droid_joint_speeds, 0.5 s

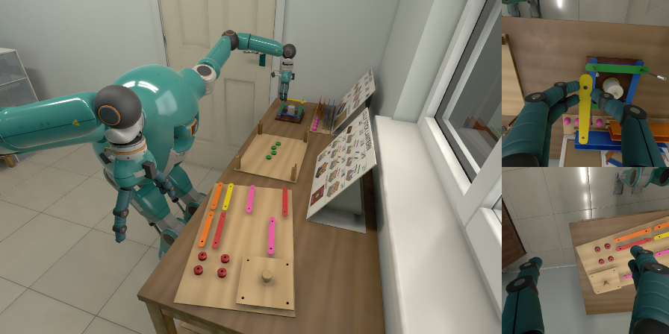R joints 116 122 -67 111 113 -104 -70, 365 -471 251, 0 0 -100, 0 100 0, 126, tips 0 -75 146, 12 74 147, -12 74 147. L joints 98 125 -81 93 -69 81 85, 368 611 141, 1 -1 -100, -7 100 -1, 14, tips 0 16 145, 12 -15 146, -12 -15 146. Torso joints 345. Base. Camera 726 -784 666, -30 77 -57, 93 38 3

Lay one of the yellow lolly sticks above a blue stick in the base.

[0.00, 0.00, 0.00, 0.00, 0.00, 0.00, 0.00, 0.00, 0.000, 0.000, 0.000, 0.000, 0.000, 0.000, 0.000, 0.000, 0.000, -0.02, 0.05, -0.04, -0.03, 0.02, -0.04, -0.11, 1.00, 0.000, 0.000, 0.000, 0.000, 0.000, 0.000, 0.000, 0.000, 0.000, 0.000, 0.000, 0.000, 0.000]
